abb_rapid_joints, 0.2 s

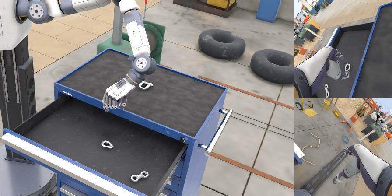R joints 109 15 -86 115 74 -96 98, 450 38 1198, 0 0 -100, 100 0 0, 96, tips 15 -12 123, 21 106 124, 4 106 125, -13 107 122, -28 104 102. L joints 18 114 -65 88 -14 61 62, 283 588 1002, -1 -1 -100, -47 88 0, 30, tips 15 -16 124, 15 -78 125, 6 -44 74, -10 -40 66, -22 -40 59. Torso joints 775. Base. Camera 1444 745 1835, -84 -2 -55, -10 99 12
T_ROB_R: MoveAbsJ [109.5,15.3,-86.5,115.1,74.1,-96.0,98.4], vmax, fine, tool0;
T_ROB_R: g_MoveTo 96.0;
T_ROB_R: Set_thumb [14.9,-12.0,123.1];
T_ROB_R: Set_index [21.1,105.6,124.2];
T_ROB_R: Set_middle [3.9,106.3,125.3];
T_ROB_R: Set_ring [-12.6,106.7,121.6];
T_ROB_R: Set_little [-28.2,104.3,102.2];
T_ROB_L: MoveAbsJ [17.9,113.9,-64.6,88.1,-14.4,61.2,61.9], vmax, fine, tool0;
T_ROB_L: g_MoveTo 30.4;
T_ROB_L: Set_thumb [15.1,-15.6,124.0];
T_ROB_L: Set_index [15.2,-78.1,125.1];
T_ROB_L: Set_middle [6.0,-43.8,73.9];
T_ROB_L: Set_ring [-9.6,-40.5,65.7];
T_ROB_L: Set_little [-21.6,-39.5,59.1];
Set_torso [774.6];
Set_base [0.0,0.0,0.0];

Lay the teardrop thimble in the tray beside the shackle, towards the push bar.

T_ROB_R: MoveAbsJ [109.5,15.3,-86.5,115.0,74.2,-96.0,98.4], vmax, fine, tool0;
T_ROB_L: MoveAbsJ [13.9,107.0,-59.0,86.4,-15.5,50.7,71.5], vmax, fine, tool0;
T_ROB_L: Set_thumb [15.1,-15.7,124.0];
T_ROB_L: Set_index [15.2,-78.3,125.1];
T_ROB_L: Set_middle [5.7,-43.2,73.7];
T_ROB_L: Set_ring [-9.6,-40.4,65.2];
T_ROB_L: Set_little [-21.4,-39.5,59.2];
Set_base [0.0,-0.1,0.0];
